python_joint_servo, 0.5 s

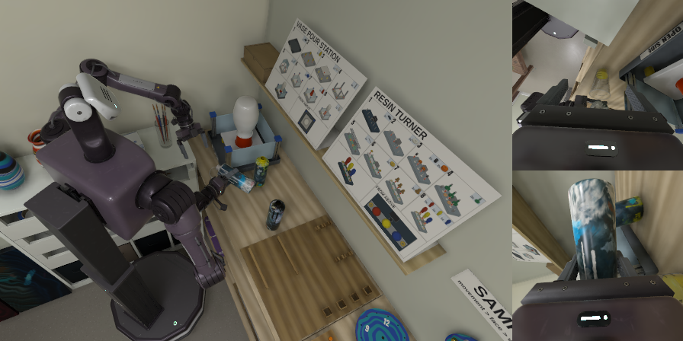R joints -10 31 -53 113 69 -8 -69, 471 -188 140, 98 -20 -5, -1 18 -98, 64. L joints 101 32 -115 93 -48 30 -123, 481 30 162, -18 -47 -86, 97 -22 -8, 110. Torso joints 825. Base. Camera -219 -591 1174, 58 25 -78, 50 -86 9
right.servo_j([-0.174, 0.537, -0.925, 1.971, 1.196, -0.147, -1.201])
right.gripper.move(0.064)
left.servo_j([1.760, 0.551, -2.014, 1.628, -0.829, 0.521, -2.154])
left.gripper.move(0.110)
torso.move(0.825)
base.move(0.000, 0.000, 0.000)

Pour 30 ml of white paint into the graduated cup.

right.servo_j([-0.172, 0.537, -0.928, 1.975, 1.201, -0.146, -1.227])
right.gripper.move(0.054)
left.servo_j([1.759, 0.551, -2.014, 1.629, -0.829, 0.520, -2.154])
